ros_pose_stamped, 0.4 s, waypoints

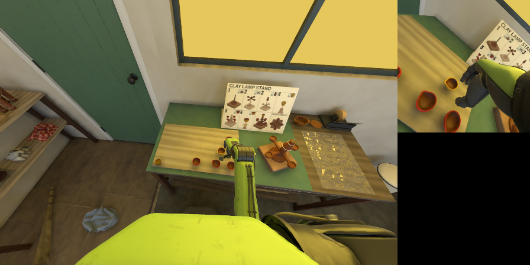R 455 -147 918, 2 -1 -100, 100 4 2, 44, tips 15 18 125, 24 76 126, 6 77 125, -10 40 66. Base. Camera 121 2 1584, 56 2 -83, 3 -100 0
pose: {position: {x: 0.4551, y: -0.1470, z: 0.9181}, orientation: {x: 0.692, y: 0.721, z: 0.004, w: 0.011}}
gripper: {position: 0.0436}
thumb: {thumb_x: 0.0149, thumb_y: 0.0176, thumb_z: 0.1246}
index: {index_x: 0.0236, index_y: 0.0758, index_z: 0.1256}
middle: {middle_x: 0.0064, middle_y: 0.0766, middle_z: 0.1250}
ring: {ring_x: -0.0101, ring_y: 0.0400, ring_z: 0.0656}
base: {forward: 0.0000, left: 0.0000, turn_left: 0.000}

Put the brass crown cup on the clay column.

pose: {position: {x: 0.4560, y: -0.1462, z: 0.9181}, orientation: {x: 0.693, y: 0.721, z: 0.003, w: 0.012}}
thumb: {thumb_x: 0.0149, thumb_y: 0.0178, thumb_z: 0.1246}
index: {index_x: 0.0236, index_y: 0.0757, index_z: 0.1256}
ring: {ring_x: -0.0101, ring_y: 0.0400, ring_z: 0.0657}
base: {forward: 0.0000, left: 0.0000, turn_left: 0.232}
